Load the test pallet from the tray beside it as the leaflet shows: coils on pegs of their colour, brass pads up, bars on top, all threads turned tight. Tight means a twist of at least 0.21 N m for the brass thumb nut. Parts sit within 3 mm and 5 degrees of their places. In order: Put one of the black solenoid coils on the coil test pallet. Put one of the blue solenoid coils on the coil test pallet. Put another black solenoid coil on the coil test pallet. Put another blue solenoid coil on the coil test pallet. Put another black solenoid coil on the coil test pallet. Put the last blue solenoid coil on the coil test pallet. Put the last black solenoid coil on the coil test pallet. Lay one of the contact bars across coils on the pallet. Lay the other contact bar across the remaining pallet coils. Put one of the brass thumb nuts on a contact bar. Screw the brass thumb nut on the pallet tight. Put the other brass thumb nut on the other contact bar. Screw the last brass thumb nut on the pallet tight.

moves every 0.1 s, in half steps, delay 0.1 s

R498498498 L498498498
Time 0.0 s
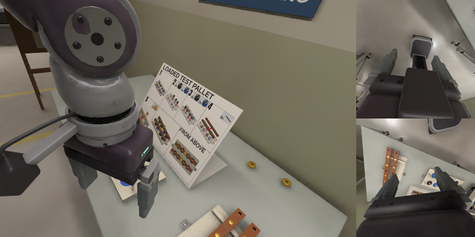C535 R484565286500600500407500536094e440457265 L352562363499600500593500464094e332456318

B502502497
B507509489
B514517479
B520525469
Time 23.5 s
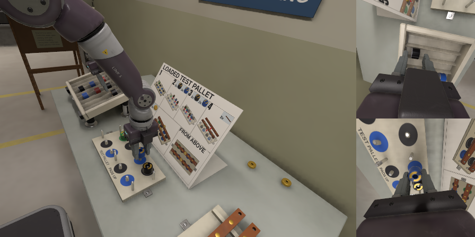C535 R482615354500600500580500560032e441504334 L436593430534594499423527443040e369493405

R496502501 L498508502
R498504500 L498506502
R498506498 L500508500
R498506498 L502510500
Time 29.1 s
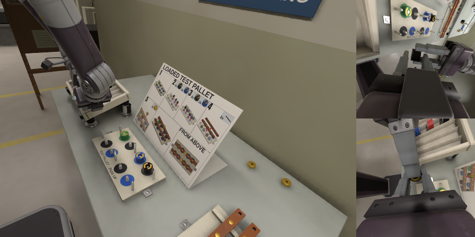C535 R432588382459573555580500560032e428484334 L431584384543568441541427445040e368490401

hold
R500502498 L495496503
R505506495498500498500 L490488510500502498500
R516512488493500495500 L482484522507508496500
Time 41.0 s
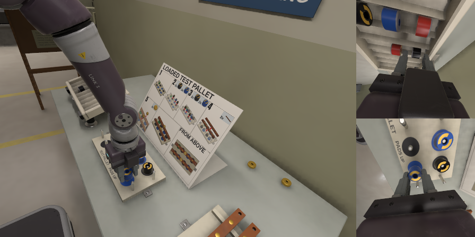C535 R475616332500600500580500560032e442497322 L425594446542590486577473557040e367490423

R498508500 L502508498
R498512498 L502508498
R500512498 L502506498
R500510498
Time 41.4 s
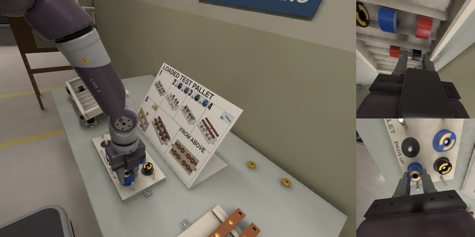C535 R475618332500600500580500560032e443499323 L425596445542590486577473557040e368492423

R500506498
R500506498
R500506498
hold
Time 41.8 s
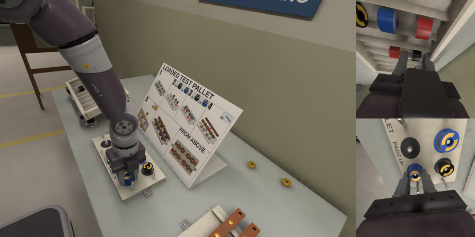C535 R475621332500600500580500560032e443501323 L426597445542590486577473557040e368492423

hold
R500498498
hold
hold
hold
R498498498
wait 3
R498498498500500500520 L498498498500500500460
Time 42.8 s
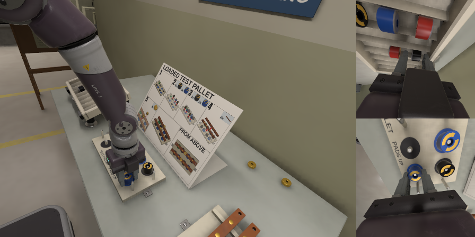C535 R475621332500600500580500560032e443501323 L426597445542590486577473557040e368492423

hold
hold
hold
R498496500 L498496500
R498486500 L496486501
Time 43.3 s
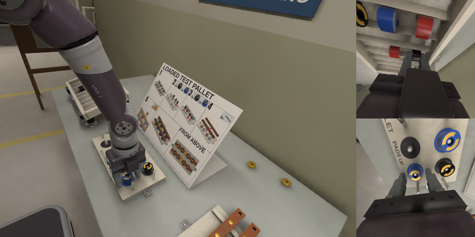C535 R475621332500600500580500560052e443501323 L426597445541590486577473557023e368492423

R498470500 L494474499
R493450504502500502500 L492460491502506498500
R484434514505500505500 L493452479503514493500
R467434536513500512500 L496460452505532487500
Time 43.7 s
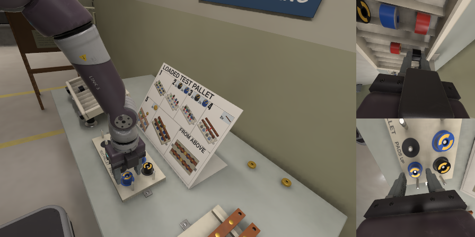C535 R475617332500600501580500560052e442496322 L425593445542590486578473557023e366488422

R447444558522500518500 L503474426510548478500
R434452573529500522500 L507484410511558473500
R424454584534500525500 L508488402510564471500
R423454588534500525500 L507488398510566469500
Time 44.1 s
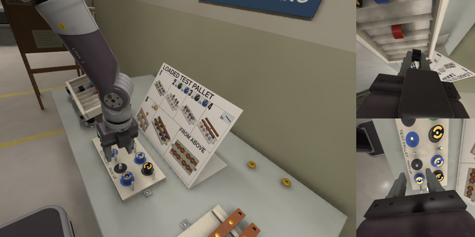C535 R465602344489598515580500560052e437486324 L426586431549584477586457526023e363484415

R423454588536500527500 L506488396512568469500
R422454586536500527500 L504488397512568469500
R424454584534500525500 L505488399510566469500
R429462579531500522500 L505492401510562471500
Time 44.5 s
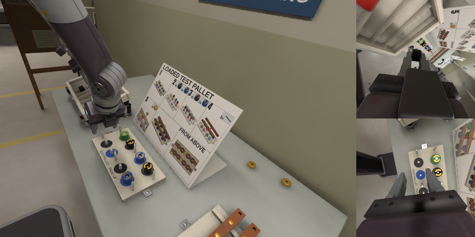C535 R448593363471588538580500560052e432482327 L428583408552575459575437480023e363485409

R437472571527500519500 L505496409509556474500
R452488555517500515500 L506502425506544480500
R466500540510500508500 L508508443505530487500
R479504525 L507512464503516493500
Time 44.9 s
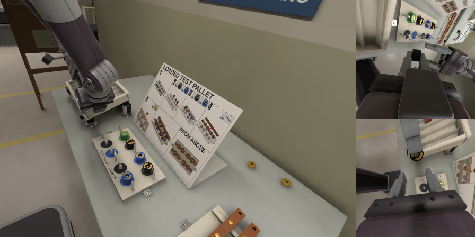C535 R435588378460575553580500560052e429483332 L430583389545569444547428449023e366487402

R488502513 L504508483
R495500503 L501502494
L498500498500500498500
hold
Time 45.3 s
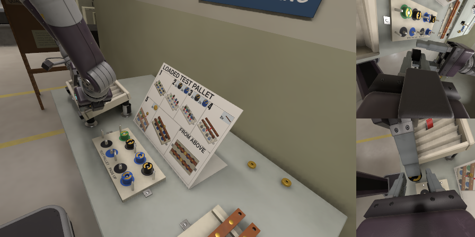C535 R433588382459574554580500560052e428484334 L431585384543569442542428445023e368489401

hold
R498498500502500500500 L498498498
hold
hold
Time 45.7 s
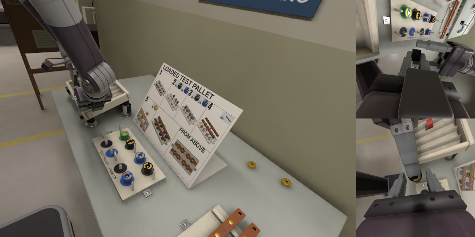C535 R433588382459573554580500560052e429484334 L431585384544568442541427445023e368490401

hold
R498498498500500500460
R498498498500500500460
R498500498500500500460
hold
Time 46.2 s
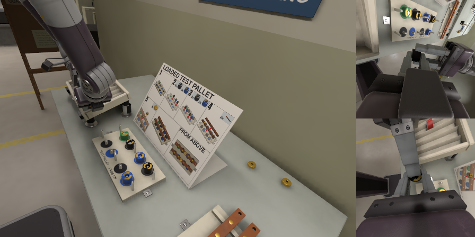C535 R433588382459573555580500560032e429484334 L431585384544568442541427445023e368490401

R498498500
R498498500
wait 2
L498498498500500500517
hold
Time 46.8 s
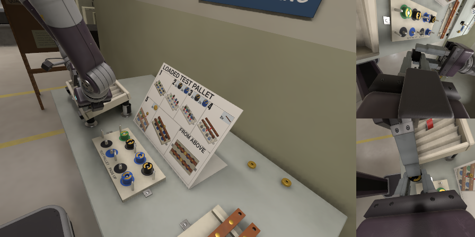C535 R433588382459573555580500560032e429484334 L431585384544569442541427445023e368490401

hold
L498496498
R500502498 L495492503500502500500
R505508493498500498500 L488486511
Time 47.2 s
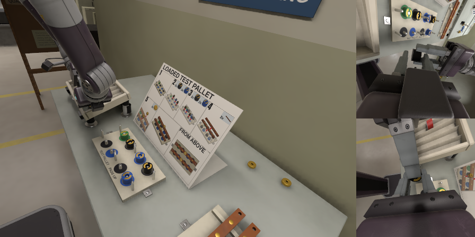C535 R433588382459573555580500560032e429484334 L431585385544569442541428445040e368490401

R516514478493500495500 L480482529507510496500
R532520460485500489500 L470484551519522492500
R544524446478500482500 L462492570528534490500
R552526438471500478500 L458504581538546488500
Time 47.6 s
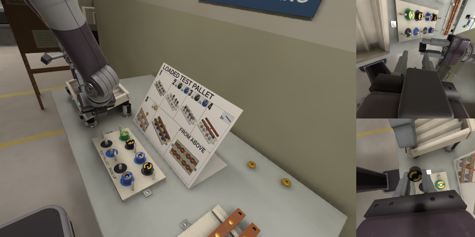C535 R438592375463579549580500560032e430485332 L426582393540573444531432434040e365487403

R558524434468500476500 L457512587544554485500
R561524432466500475500 L458514591548556484500
R559524430466500475500 L458514591550556483500
R559524430466502475500 L458514593550556485500
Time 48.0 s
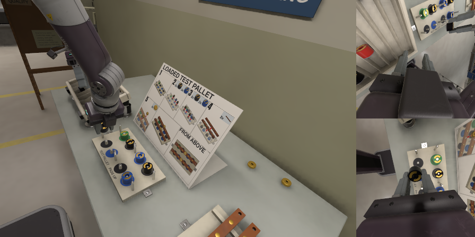C535 R451598361478593529580500560032e432484330 L417584412530585456493456410040e362485409

R557524433466502475500 L458512593548554486500
R554524437468500476500 L458512593548554484500
R542530450475500481500 L460512592548554484500
R531540463483500485500 L461510594550554485500
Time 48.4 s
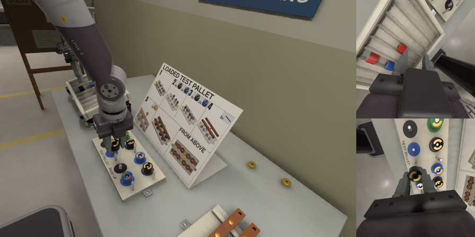C535 R464604347494600507581500559032e434485329 L408587432527593476452492413040e357485412

R518544478488500490500 L467514585546550486500
R506540491 L475522573538544488500
R500530498 L485526554531532491500
R498516498 L493530532520518496500
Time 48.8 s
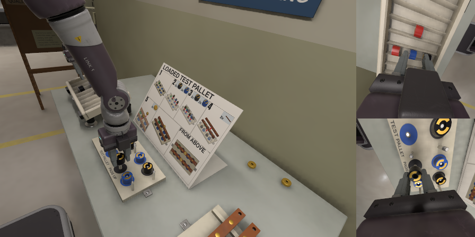C535 R467612343499600500581501559032e437493330 L403591448531595493427519434040e352487416

R498504498 L499524515510508498500
R498500498 L501512504
L500504500
L498500498502500500500
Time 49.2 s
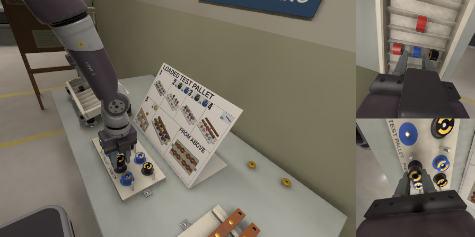C535 R467615343499600500581500559032e438495330 L403596452533594498422526443040e352491417

hold
hold
hold
R498498500500500498500 L500500498
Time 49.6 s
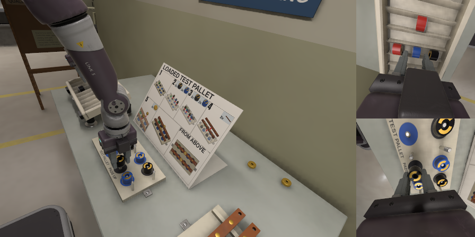C535 R467615343499600500581500559032e438495330 L403596452533594499422527443040e352491417

R496500501500498498500 L500504498
R496502501 L500508498
R498504498 L500510498
R498504498 L500508500
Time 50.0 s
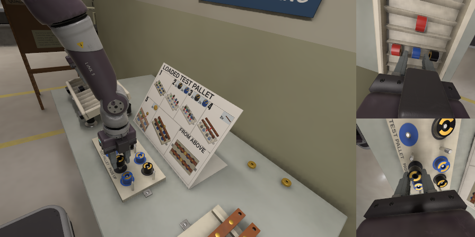C535 R467615343500600500580500560032e438495331 L403598452533594499422526443040e352492417

R498504498 L502508500
R500506500 L502508498
R500508500 L502508498
R498508498 L500504500
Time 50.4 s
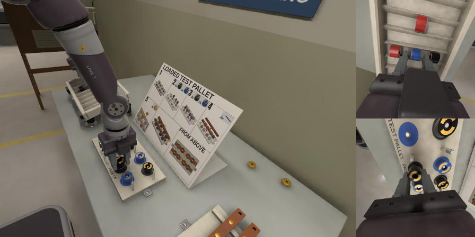C535 R467617343500600500580500560032e438496331 L404600452533594499422526443040e353494418

R498510498
R498510498
R498508498
R498508498
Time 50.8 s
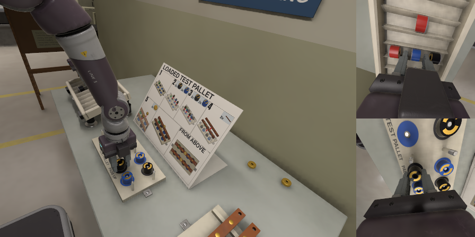C535 R467620343500600500580500560032e439499331 L404600452533594499422527443040e353495418

R498508498
hold
R500500498
hold
R498500498 L500500498
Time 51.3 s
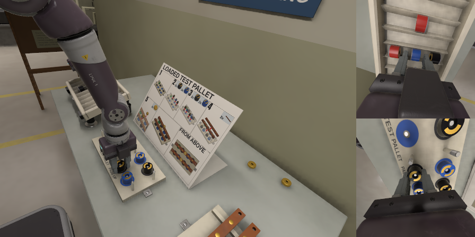C535 R467621343500600500580500560032e439500332 L404600452533594499422527443040e353495418

hold
R498500498500500500520 L500498498500500500460
hold
hold
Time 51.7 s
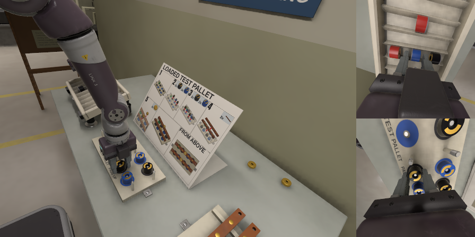C535 R467621343500600500580500560036e439500332 L404601452533594499422527443036e353495418

hold
R500490500 L496492499
R500476500 L496480499
R496458501 L495466495498498500500
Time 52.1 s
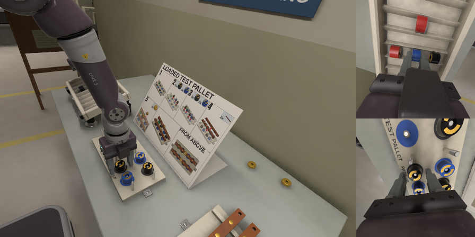C535 R467621343500600500580500560052e439500331 L404600452533594499422527443023e353494418

R493440504502500502500 L497454486494492501500
R483436514508500507500 L503456467483482506500
R471444529515500513500 L514468442469468509500
R462456541522500518500 L524478421460456513500
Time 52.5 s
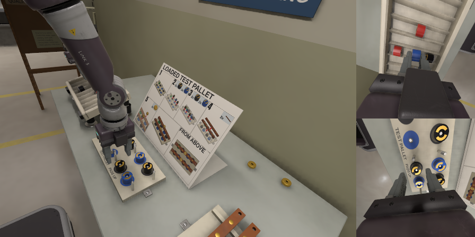C535 R464608346498600504580500560052e436490330 L404591447531595494428519433023e352488415

R455462548525500519500 L532484409454448516500
R452464551527500521500 L535486405452448516500
R450464552529500522500 L533486405452446514500
R448462552529500522500 L533486405452446514500
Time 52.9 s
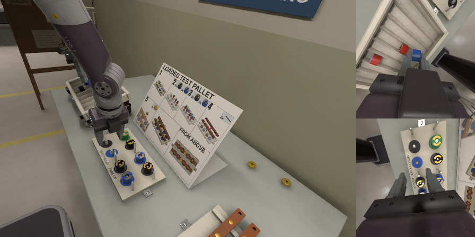C535 R455600356484596521580500560052e433484329 L411588428526593474459486410023e358485412

R450460552529500522500 L534486403450446517500
R450462552529500522500 L537484404450446515500
R450462554529500522500 L537482406450444515500
R452464551527500521500 L536484410452446514500
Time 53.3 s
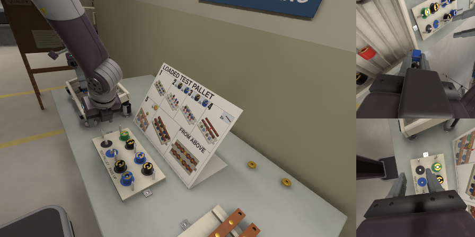C535 R444592368470586540580500560052e431482329 L420585408530583454501451413023e362485409

R453470549524500517500 L536486412454448514500
R456482544519500514500 L534492419460456513500
R461496539514500509500 L530500432469466509500
R472504531508500507500 L522506452480478504500
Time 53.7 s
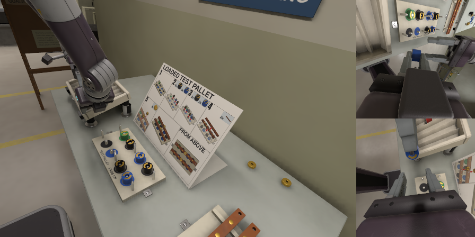C535 R435587378461575553580500560052e429482331 L428583390540571443535430438023e366487404

R484504520 L515508472490488502500
R490502510 L507506486
L501502494
R498500498
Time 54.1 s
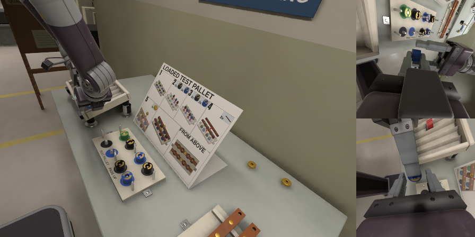C535 R432588382459573554580501560052e428484334 L431584384544568441541427445023e368489401

hold
hold
hold
R498498500500500500460
R498498498500500500460
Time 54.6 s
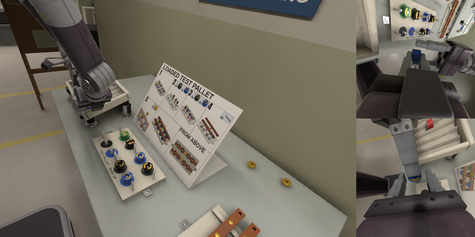C535 R432588382459573554580500560052e428484334 L431584384544568441541427445023e368489401

R498498498500500500460
hold
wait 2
L496500499500500500517
hold
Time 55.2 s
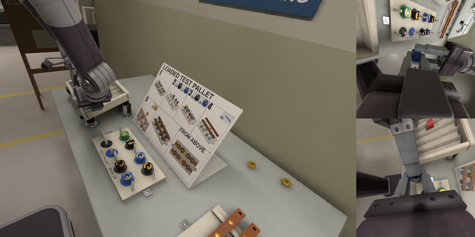C535 R432588382459573554580501560032e428484334 L431584384544568442541427445023e368489401

hold
hold
R500502498 L495492503
R503506493500500498500 L488486511498500500500
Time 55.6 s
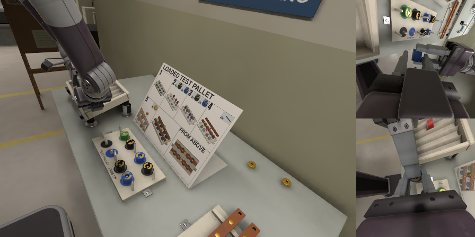C535 R432588381459573554580501560032e429484334 L431585384544568442541427445040e368489401

R513514485492500493500 L476484530497490505500
R523524473483500487500 L461488555494474511500
R529528465475500481500 L447498577492458520500
R537528461468500474500 L438512593489444527500
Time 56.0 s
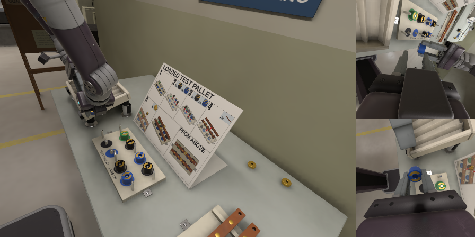C535 R436592378462578550580501560032e429485333 L426582391546569444549428451040e364486404

R540526459464500473500 L433520598488438531500
R542526458463500471500 L430524601488436531500
R542526458463500471500 L432524601488434531500
R542526456464500473500 L432526601487434534500
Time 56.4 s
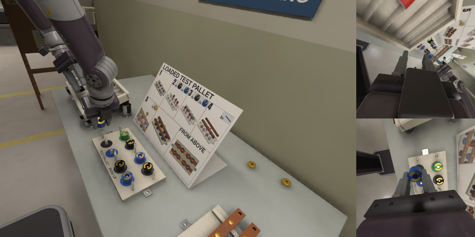C535 R446599368481595525580500560032e428483335 L410586415553576462580440492040e355483412

R539528461468502474500 L429526599489434533500
R532532469473502477500 L431524597491436533500
R524540477480500484500 L437528587490440529500
R514546487490500490500 L453534569491452524500
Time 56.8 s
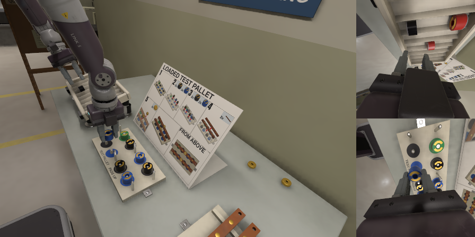C535 R453605361496600505581500559032e429486340 L397591434549584477585459532040e349481421

R505544493495500495500 L471536547496466517500
R499532496 L489532525498480511500
R497516497500500498500 L500522508501490506500
hold
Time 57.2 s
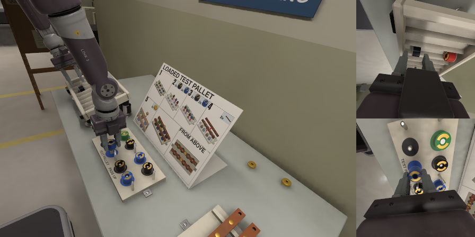C535 R455614360500600500581500559032e431493343 L391600445542589485578473557040e349485427

L498500498
L498498498500500500500
hold
hold
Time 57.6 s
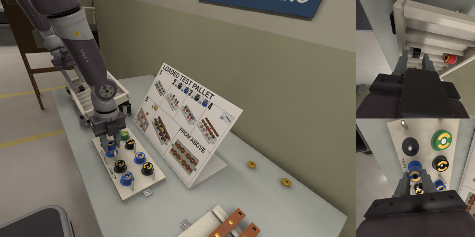C535 R455615359501600500581499559032e431493343 L391600445542590486577473557040e350486428

hold
hold
R498500498 L500500498
R498502498 L503502495
R498506498500498502500 L505506495
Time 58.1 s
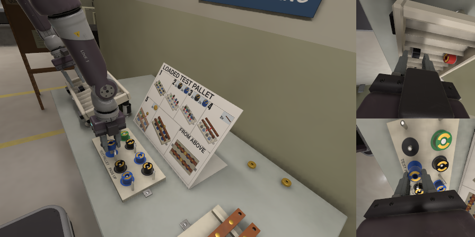C535 R455615359500600500581500559032e431494343 L391600446542590486577473557040e350486428

R500508498 L505506495502500500500
R500508498 L505506495
R500508498 L505508497
R498510498 L503508497
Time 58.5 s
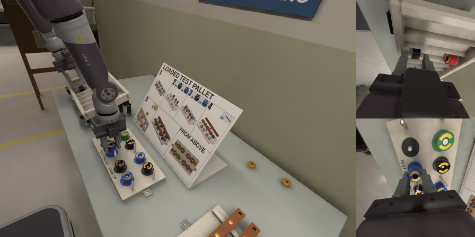C535 R455617360499600500580500560032e432495343 L392602445542590486577473557040e351488427

R498510498 L503508497
R500510498 L502506498
R500510498 L500502498
R500510498
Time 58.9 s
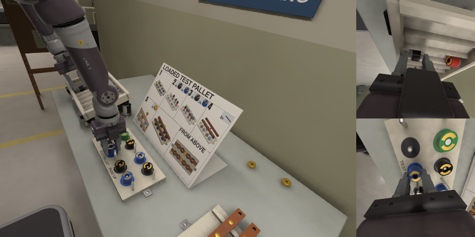C535 R455619359499600500580500560032e432498343 L394604445542590486578473557040e352490428

R500508498
R500506498
R500504498
hold
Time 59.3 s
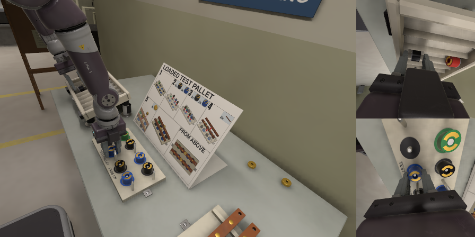C535 R455621359500600500580500560032e433500344 L393604445542590486577473557040e352490428

hold
R500500498500500500520 L500500498500500500460
hold
L500498498
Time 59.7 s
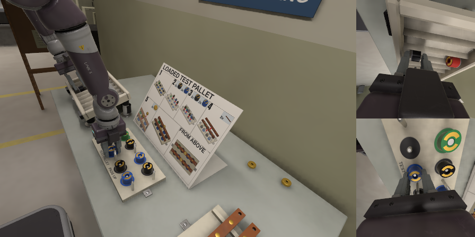C535 R455621359500600501580500560032e433500344 L393604445542590486577473557033e352490428

hold
R498492498 L498492498
R498480498 L496482499
R496464501 L495470497500502500500
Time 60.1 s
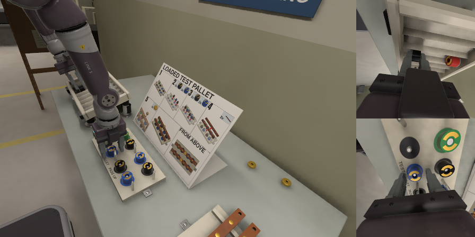C535 R455621359500600500580500560052e433499344 L394604445542590486577473557023e352490427

R494444501502500502500 L499456488501508496500
R489434506508500507500 L512450471504520491500
R479438515517500513500 L533456442506538482500
R470446523525500519500 L550468418507552476500
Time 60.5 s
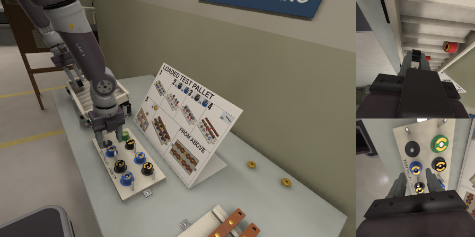C535 R453609361497600505580500560052e430490341 L395594441544588484582467547023e350483424

R465452530530500524500 L561474405510560471500
R464454534534500525500 L565474400512564469500
R462454535534500525500 L564474398510566469500
R462452535534500525500 L562474399509566467500
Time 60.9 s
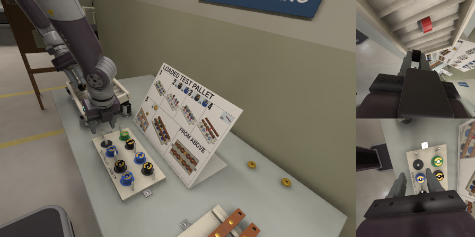C535 R446599367481595526580500560052e428483336 L409589420551580469585448504023e354482415

R462452535536500527500 L558476400509566467500
R464454534534502525500 L558476400510566469500
R466464534529500520500 L555480404510560471500
R466476534522500518500 L551486413509552474500
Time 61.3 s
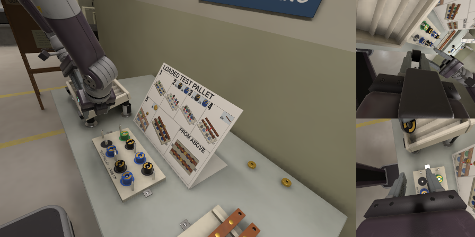C535 R438589375466581547581500559052e428482332 L422584398548572450563432462023e360485407

R470492531515500511500 L540498430506540480500
R475504526509500506500 L530504451503526487500
R483504516 L516506472500512492500
R491502508 L505506487
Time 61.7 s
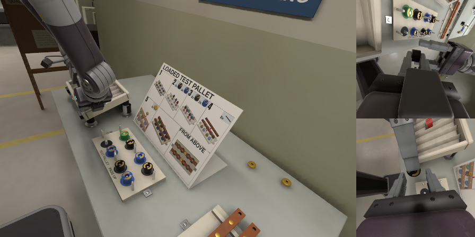C535 R433588381460574554580500559052e428484333 L430584386543569442543428446023e367489401

hold
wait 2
L498498500
hold
hold
